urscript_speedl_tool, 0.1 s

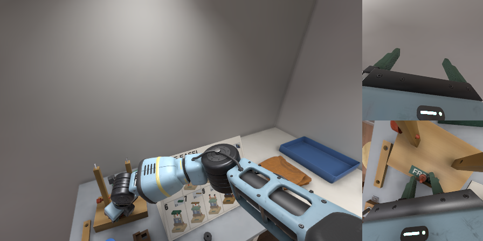R -236 600 362, -29 94 19, 53 -1 85, 34. L -554 -120 389, -26 2 97, -91 33 -25, 110. Base. Camera 656, 0 46 89, 100 0 0

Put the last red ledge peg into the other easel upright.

speedl(in_tool([0.005, 0.006, -0.017, 0.01, 0.51, 0.00]), a=5) # right
rq_move(176) # right
speedl(in_tool([0.000, 0.000, 0.000, 0.00, 0.00, 0.00]), a=5) # left
rq_move(0) # left
set_base([0.000, 0.000, 0.00])
